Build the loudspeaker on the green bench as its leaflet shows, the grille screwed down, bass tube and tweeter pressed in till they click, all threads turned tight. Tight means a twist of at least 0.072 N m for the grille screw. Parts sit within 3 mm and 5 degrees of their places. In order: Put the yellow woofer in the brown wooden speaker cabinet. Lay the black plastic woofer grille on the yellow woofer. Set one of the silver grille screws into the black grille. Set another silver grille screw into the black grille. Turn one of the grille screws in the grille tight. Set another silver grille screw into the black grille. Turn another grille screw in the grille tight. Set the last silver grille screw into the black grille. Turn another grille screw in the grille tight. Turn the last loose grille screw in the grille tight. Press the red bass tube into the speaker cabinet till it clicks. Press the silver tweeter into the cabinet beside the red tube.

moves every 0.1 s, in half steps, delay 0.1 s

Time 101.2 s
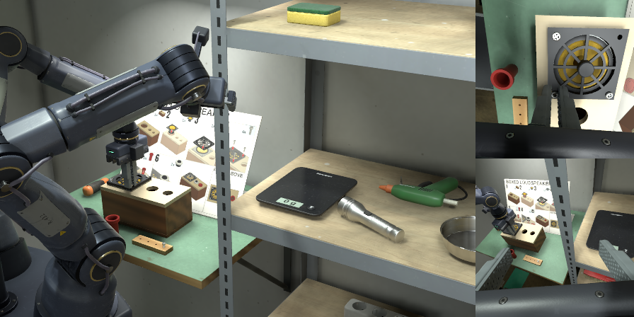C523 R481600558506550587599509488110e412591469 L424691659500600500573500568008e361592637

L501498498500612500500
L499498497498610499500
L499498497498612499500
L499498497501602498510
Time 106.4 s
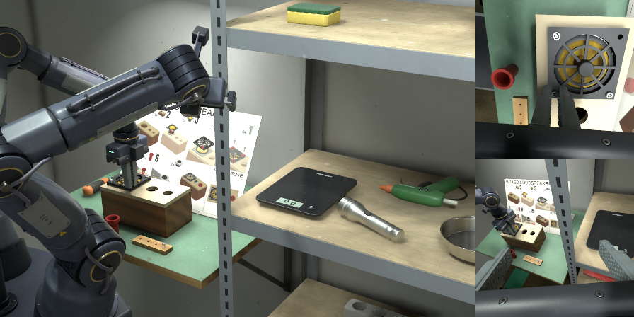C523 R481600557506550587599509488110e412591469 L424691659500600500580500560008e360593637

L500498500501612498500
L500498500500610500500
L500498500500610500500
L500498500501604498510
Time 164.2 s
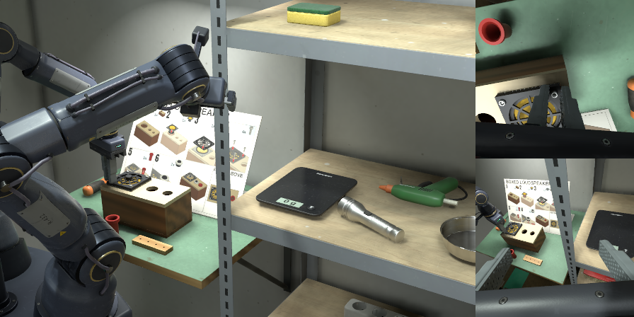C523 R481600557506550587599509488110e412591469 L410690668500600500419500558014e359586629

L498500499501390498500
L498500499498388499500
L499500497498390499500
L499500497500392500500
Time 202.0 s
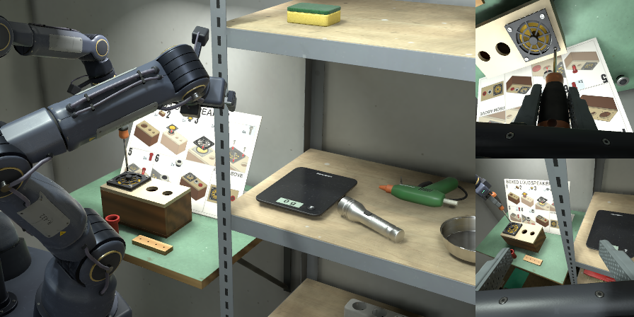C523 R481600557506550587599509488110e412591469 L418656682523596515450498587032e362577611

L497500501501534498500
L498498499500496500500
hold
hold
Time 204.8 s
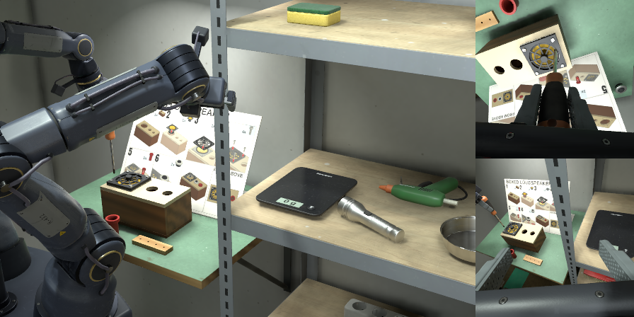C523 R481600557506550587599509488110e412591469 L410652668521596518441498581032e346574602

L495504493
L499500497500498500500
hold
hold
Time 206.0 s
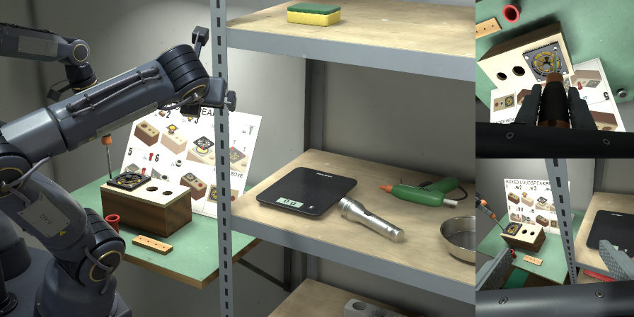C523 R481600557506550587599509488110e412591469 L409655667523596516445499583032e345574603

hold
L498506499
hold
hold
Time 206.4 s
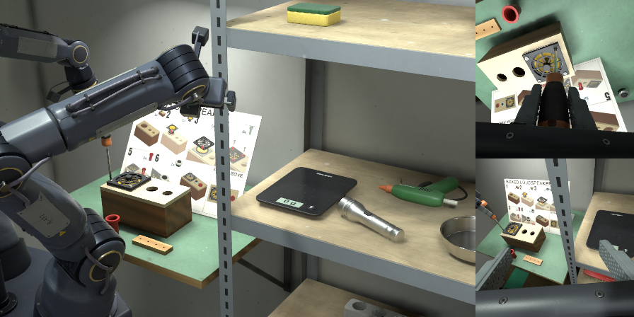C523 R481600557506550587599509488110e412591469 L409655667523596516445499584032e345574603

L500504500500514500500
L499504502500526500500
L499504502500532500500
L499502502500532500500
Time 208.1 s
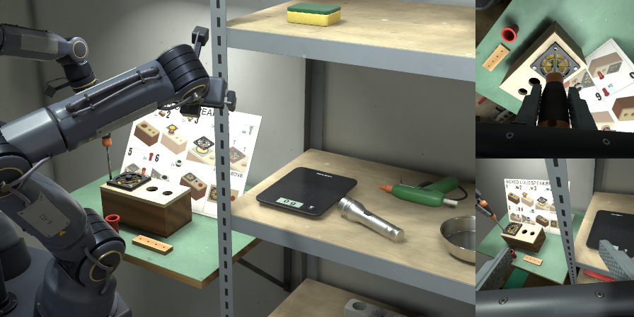C523 R481600557506550587599509488110e412591469 L409656668527596504487499599032e346575607

hold
hold
L499502497500498500500
L499502497502494501500
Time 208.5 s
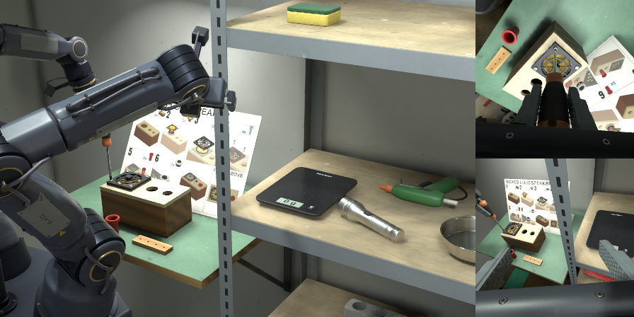C523 R481600557506550587599509488110e412591469 L409656668527596504488499599032e346575607

L499500497503492499500
L498496499501492498500
L498482499500492500500
L504468500500492500500
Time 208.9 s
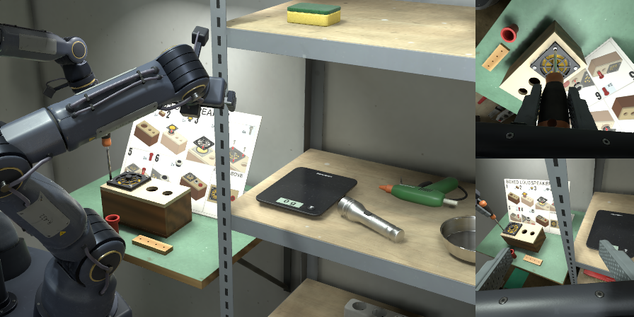C523 R481600557506550587599509488110e412591469 L408654667527596506483498599032e345575606

L519468502501490498500
L539474507500486500500
L565486513500482500500
L583496517500480500500
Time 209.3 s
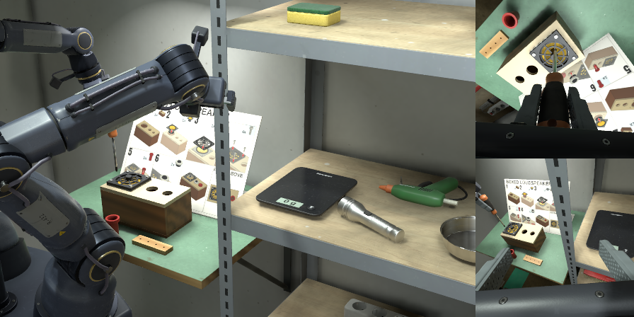C523 R481599557506550587599509488110e412591469 L419649670526596509471498596032e351575607

L585504516500480500500
L571510514501482498500
L542516509501486498500
L516518503501490498500
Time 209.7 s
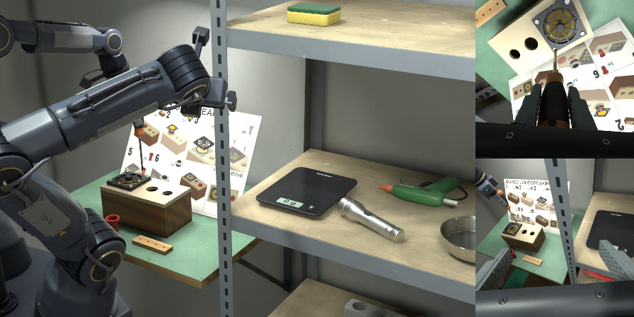C523 R481600557506550587599509488110e412591469 L432651672524596512460498592032e365577610

L504512502
hold
L498500499500500500500
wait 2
L498504499
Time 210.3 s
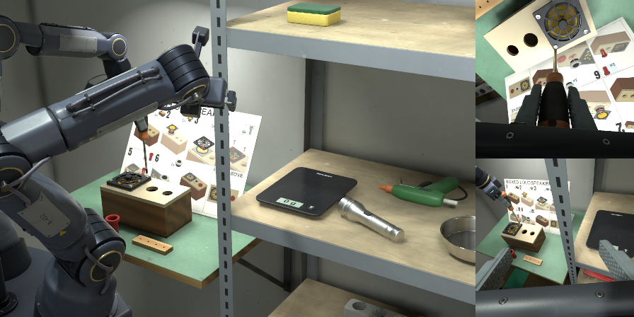C523 R481600557506550587599509488110e412591469 L433653673525596513458498591032e366578610

L496510500500502500500
L496512500
L498508499
L499504497
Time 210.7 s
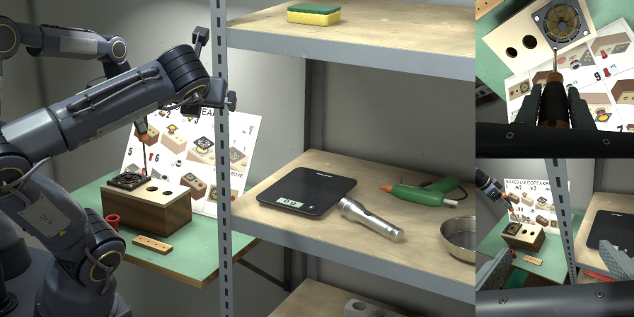C523 R481600557506550587599509488110e412591469 L432655673525596513459498591032e366578610

hold
hold
L497502501500514500500
L497502501500528500500e499504511
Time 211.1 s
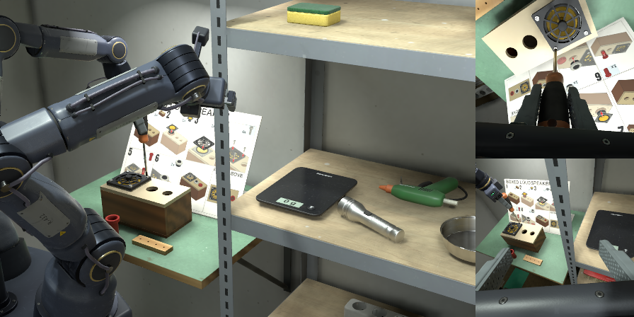C523 R481600557506550587599509488110e412591469 L432655672525596513460498592032e366578611

L497502501498532499500
L497502501500532500500
L497502501500532500500
L497502501500534500500
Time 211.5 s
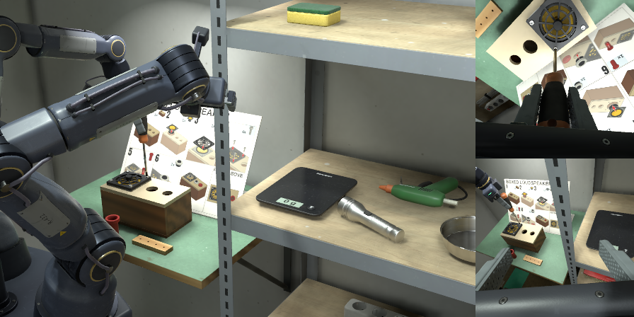C523 R481600557506550587599509488110e412591469 L432656673528596505486499599032e365579614

L498500499500534500500
L498498499500492500500
hold
hold
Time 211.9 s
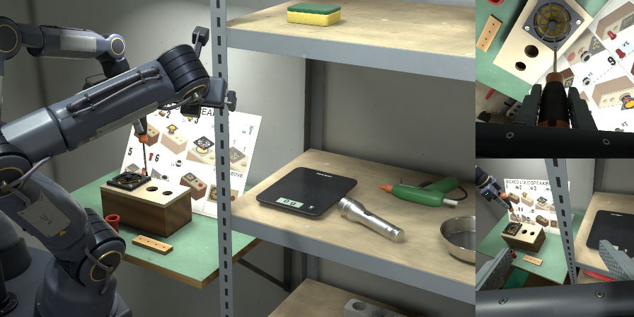C523 R481600558506550587599509488110e412591469 L432656673528596504488499599032e365579614

hold
hold
L498500499500510500500
L498500499500518500500
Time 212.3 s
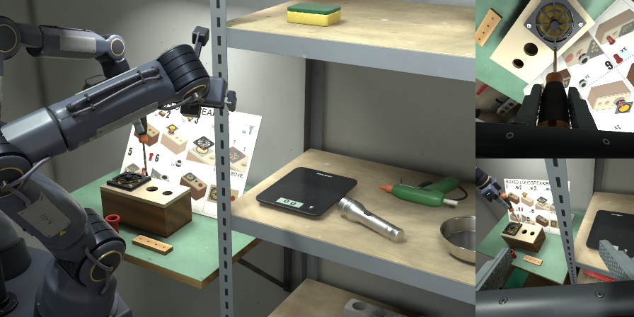C523 R481600557506550587599509488110e412591469 L432656673528596504489499599032e365579615

L497502501500522500500
L498502499500520500500
L498502499500512500500
hold
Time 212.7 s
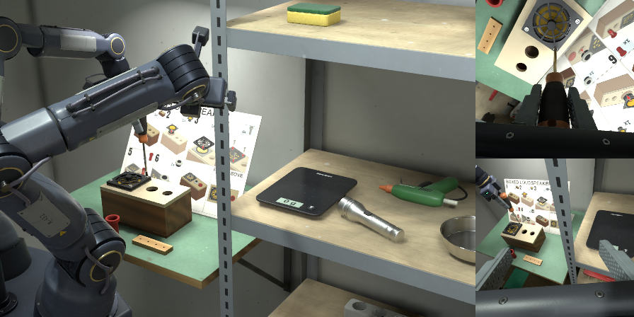C523 R481600557506550587599509488110e412591469 L432656673528596500502499600032e364580617

hold
hold
Le512500493
Le523498484
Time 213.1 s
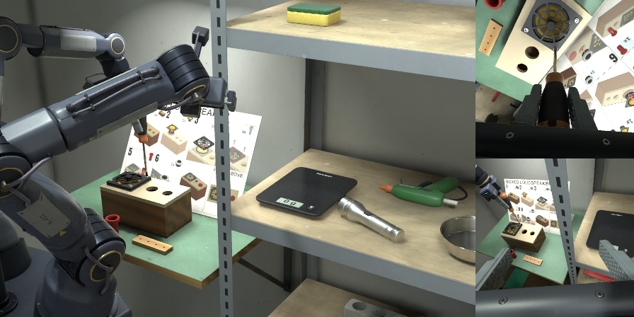C523 R481600557506550587599509488110e412591469 L432656673529596500503499600032e365580616

Le527498482
Le527500482
Le524500483
L499502497502498501500
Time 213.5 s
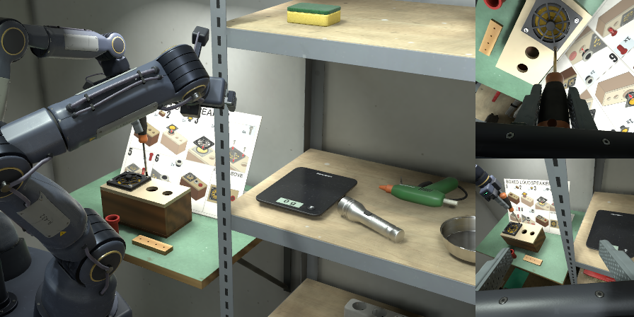C523 R481600557506550587599509488110e412591469 L432656673529596500503499600032e370580612

L499500497502494501500
L499500497500492500500
L498496499500490500500
L499484497
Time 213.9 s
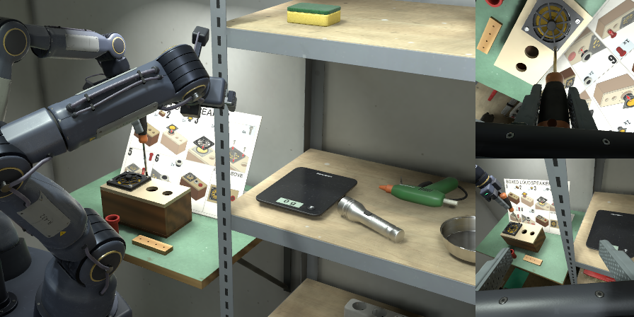C523 R481600557506550587599509488110e412591469 L432655673528596502498498600032e371579611

L498474499
L495474502501504503500
L489484504501508507500
L481490507502516510500
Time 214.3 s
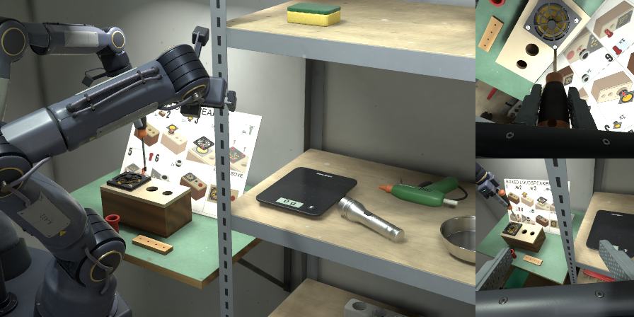C523 R481600557506550587599509488110e412591469 L431651673526597502500498600032e370579610

L475494510500522513500
L469494514501528516500
L466496515504530520500
L464498514504530520500
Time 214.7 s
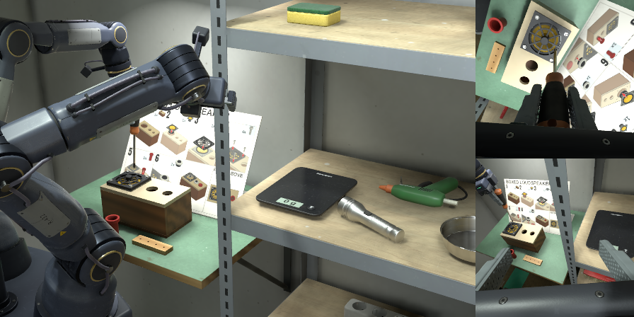C523 R481600557506550587599509488110e412591469 L425650676514599500520498598032e372581613

L465500517504530520500
L466502519507530519500
L466504519508530520500e513504500
L465506519509532518500
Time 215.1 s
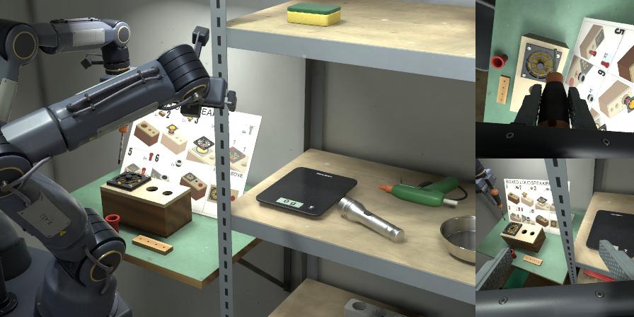C523 R481600557506550587599509488110e412591469 L418651680499600502542498591032e375582615

L466510519509532518500
L467512522512530517500
L470514521512530517500
L470514521513530515500
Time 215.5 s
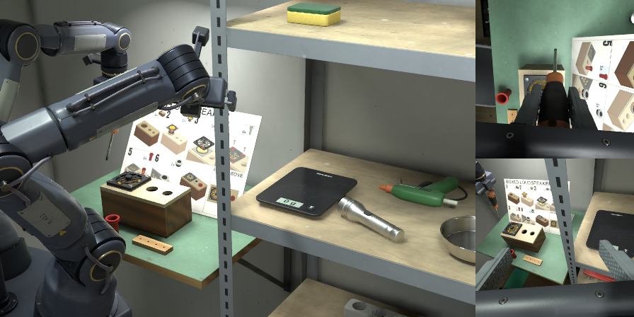C523 R481600557506550587599509488110e412591469 L411654685488599511562498578032e375582615

L469516523513530515500
L470518521515530514500
L472522522516530512500
L474522523516530512500
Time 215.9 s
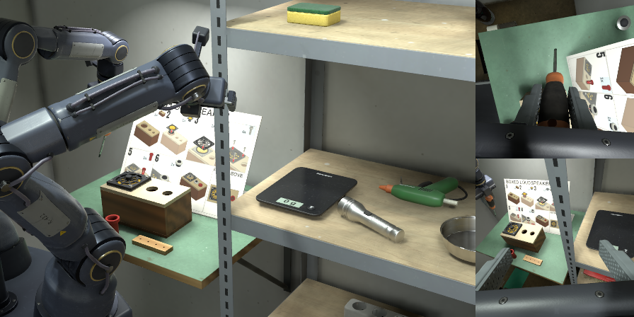C523 R481600557506550587599509488110e412591469 L404659691482594527580499559032e373581613

L473524525517530510500
L475526524517530510500
L476526522518530509500
L478526523519530507500e496496489
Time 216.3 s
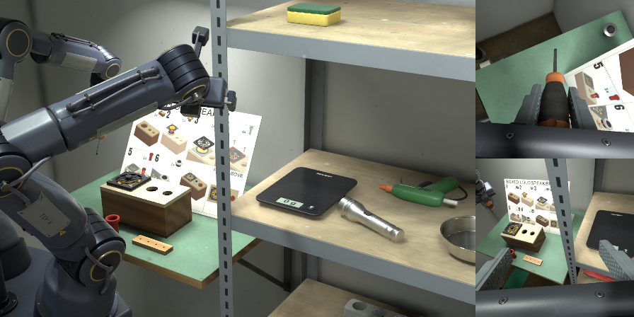C523 R481600557506550587599509488110e412591469 L400664696482589541591499542032e371580612

L478530523519532507500
L481532522519530507500
L483532523520530505500
L485532522521530503500
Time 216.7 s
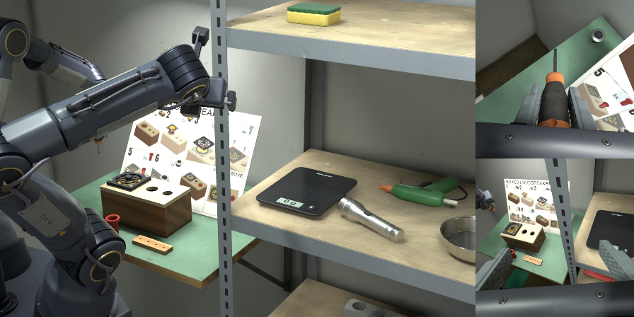C523 R481600557506550587599509488110e412591469 L396671701489582557598499520032e371579611

L484534519521530503500
L486536520521530501500
L489538519520532501500
L490538515518530500500
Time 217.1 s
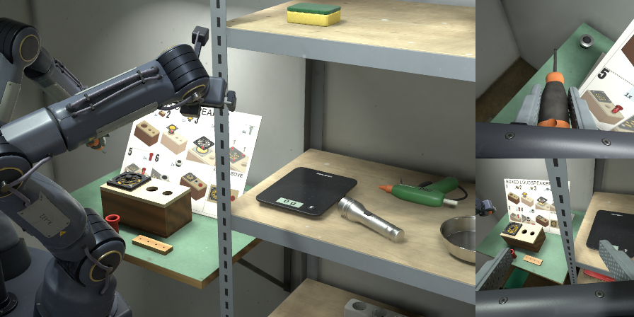C523 R481600557506550587599509488110e412591469 L393680706503572570600499496032e381583610

L490538515519530498500e624572495
L495536515520530496500e614588512
L494536517522530495500e589594531
L494542517523530493500e569600551
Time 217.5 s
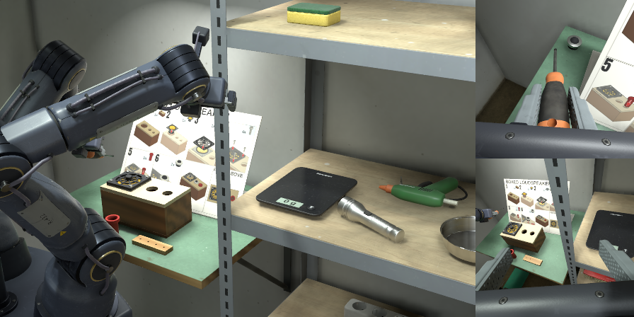C523 R481600557506550587599509488110e412591469 L392688709521561576597500474032e405600612

L493548519525528490500e549604565
L496554518528524489500e533606571
L497560516528520487500e518608573
L498556514526512488500e509600560
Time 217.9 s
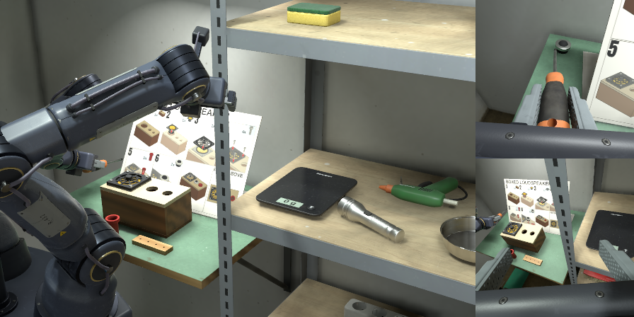C523 R481600557506550587599509488110e412591469 L391700713539543581590500457032e412623627

L497552510523508489500e501590549
L499546506515504492500
L499542502507502495500
L498532499503500499500
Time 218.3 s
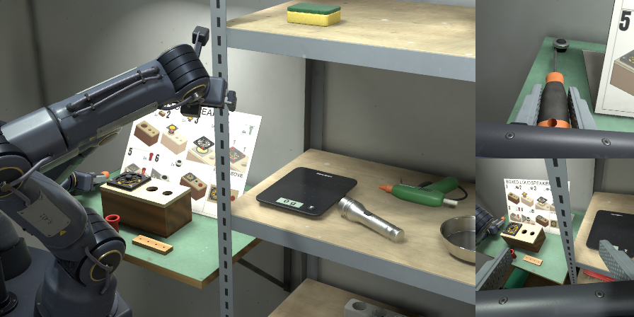C523 R481600558506550587599509488110e412591469 L391712715545531584588500453032e412639635

L498520499502500501516
L498508499
hold
L501500498
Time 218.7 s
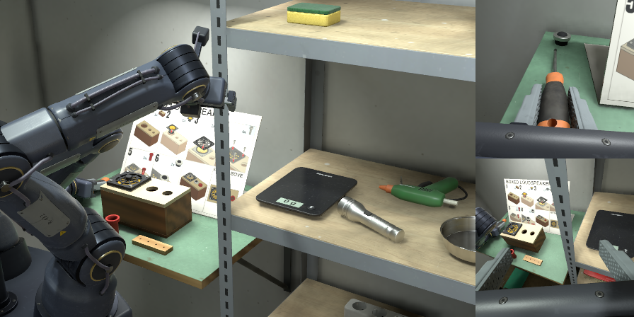C523 R481600557506550587599509488110e412591469 L391714715544531584588501453033e412642636

hold
hold
hold
hold
L497486496
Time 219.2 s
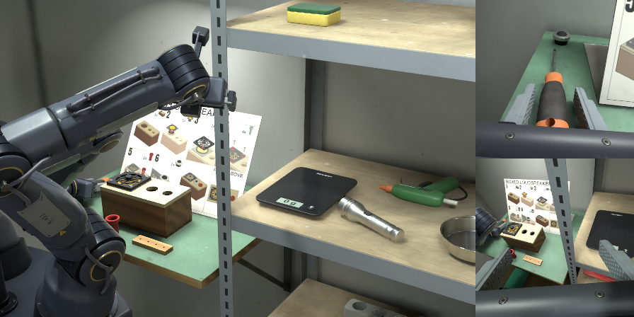C523 R481600557506550587599509488110e412591469 L391714715544531584588501453048e413642636

L495472491498500499500
L500452476495502502500
L509436458491506505508
L515424441488508507500
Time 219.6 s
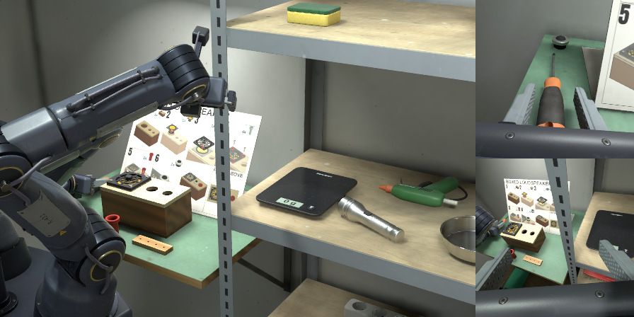C523 R481600558506550587599509488110e412591469 L391707711545534583588500452048e414632631

L518422433485508508500
L522422426484508510500
L522428422484510510500
L523438414484510510500
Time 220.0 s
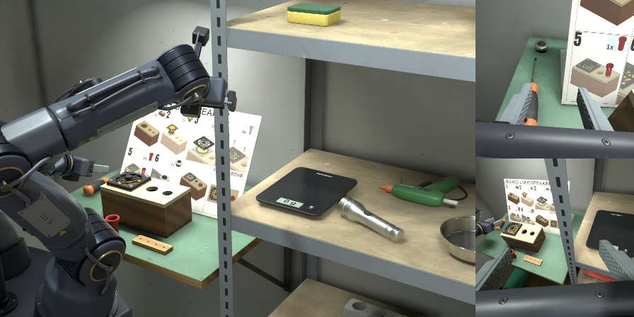C523 R481600557506550587599509488110e412591469 L396690697547545576585500447056e414610612

L523450409484510510500
L527466402484510510500
L530484395484510510500
L529502392483508512500
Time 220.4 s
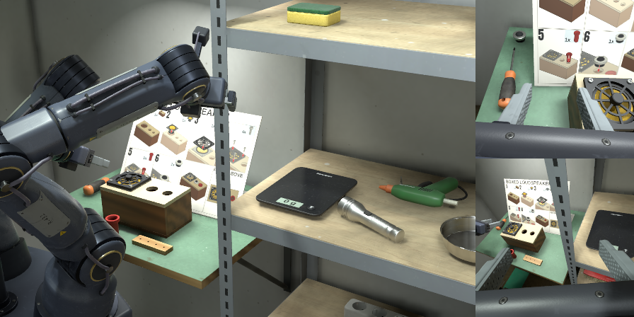C523 R481600557506550587599509488110e412591469 L402681676549557566581500441056e408596587

L529514392483508512500
L529528397485510513500
L527540402486510511500e488508414
L523544409486510511500e493516426
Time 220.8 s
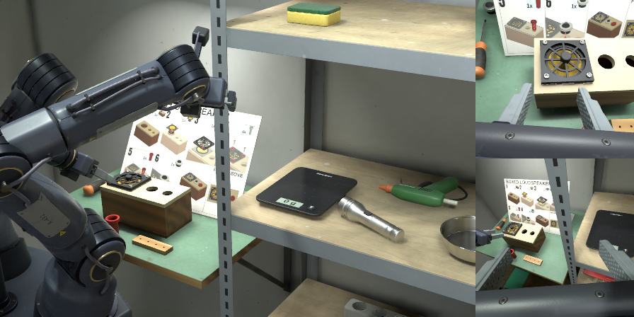C523 R481600557506550587599509488110e412591469 L408685653547568556576500435056e403594565

L519542423489508510500e491512440
L514530447492506507500e492506461
L508518469494504504500
L503510484
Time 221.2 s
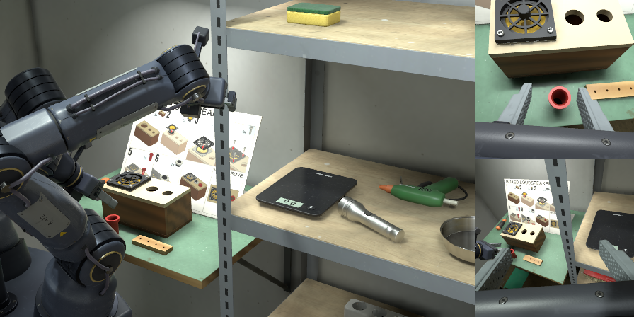C523 R481600557506550587599509488110e412591469 L412693639545575548573500432056e402596556

hold
hold
hold
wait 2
L498500504
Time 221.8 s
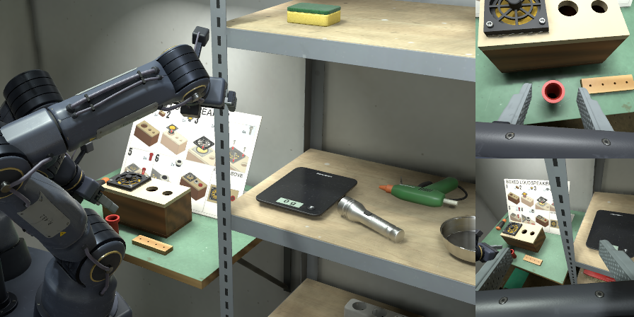C523 R481600557506550587599509488110e412591469 L413694637545576547573499431056e402596555

hold
hold
hold
L501508503
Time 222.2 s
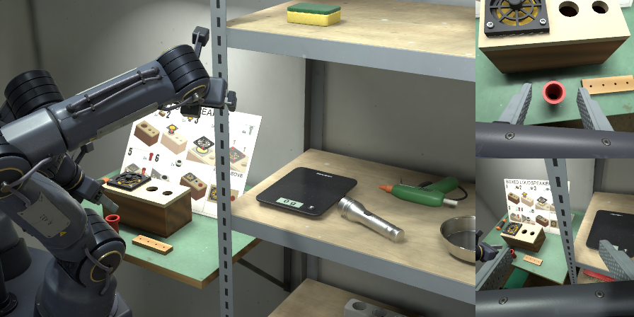C523 R481600557506550587599509488110e412591469 L413694638545576547573499431056e402596556

L505518507
L511532514501500503500
L513542515
L510536511
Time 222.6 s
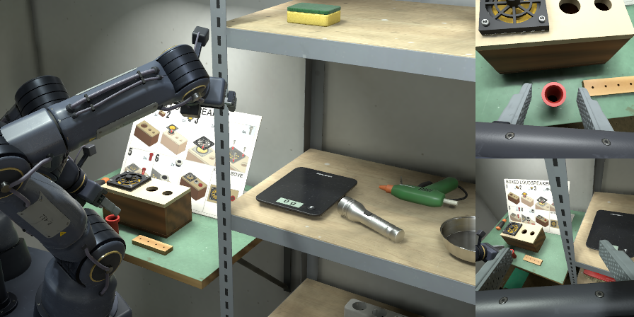C523 R481600557506550587599509488110e412591469 L415699640544576548573501431056e411604558

L504524506
L499512502
L497504501
hold
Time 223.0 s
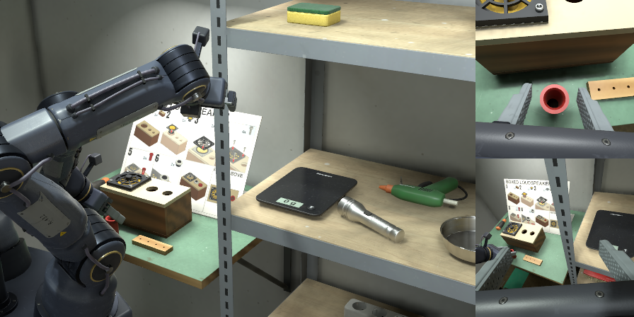C523 R481600557506550587599509488110e412591469 L416704641544576548573501431056e415608560

L499498502500500500469
hold
hold
hold
